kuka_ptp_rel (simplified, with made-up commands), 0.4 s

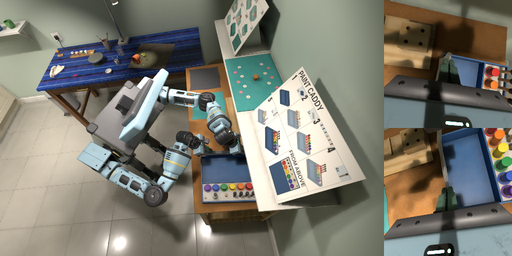R joints 116 7 -75 102 54 -89 63, 530 89 131, 51 26 -82, 45 -89 0, 2. L joints 116 21 -70 78 45 -98 74, 702 171 131, 50 26 -82, 45 -89 0, 2. Torso joints 305. Base. Camera 753 -319 1127, -33 43 -84, 89 45 -12

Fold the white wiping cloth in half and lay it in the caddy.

R: PTP_REL {A1 -2.49, A2 4.29, A3 -0.71, A4 1.62, A5 -1.49, A6 2.53, A7 -2.02}
R: GRIP(0.1)
L: PTP_REL {A1 -1.15, A2 -4.52, A3 -1.11, A4 -5.61, A5 -2.02, A6 2.66, A7 0.33}
L: GRIP(0.1)
